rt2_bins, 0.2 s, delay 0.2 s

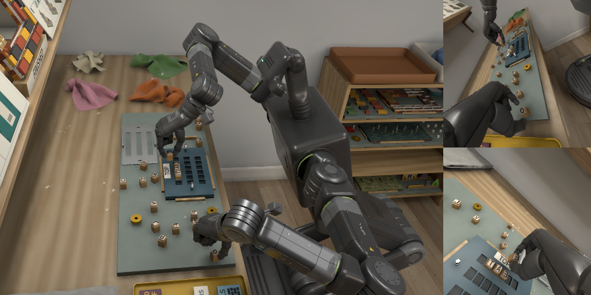R 494 -4 101, 0 -1 -100, 100 8 0, 5, tips 15 33 124, 15 61 126, 6 45 62, -10 42 56, -22 42 51. L 410 336 61, 0 0 -100, -37 93 0, 18, tips 15 -23 124, 15 -70 125, 6 -43 74, -10 -40 66, -22 -39 59. Base. Camera 592 1049 894, -19 -79 -58, -98 18 8

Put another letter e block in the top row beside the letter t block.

0 124 138 117 127 128 124 255 128 128 128 128 128 128 128 128 128 128 128 128 128 128 128 128 128 128 128 128 128 206 128 128 128 128 128 128 128 128 128 128 128 128 128 128 128 128 128 128
